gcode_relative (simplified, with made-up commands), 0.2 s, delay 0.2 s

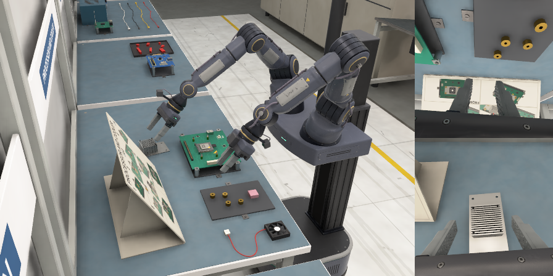R 705 -56 83, 68 6 -73, 10 -100 0, 84. L 542 290 116, 64 -4 -77, 6 100 0, 34. Base. Camera 957 1341 908, -28 -81 -52, -95 32 0

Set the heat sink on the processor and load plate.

T1 G91 G1 X13.0 Y0.0 Z-22.3
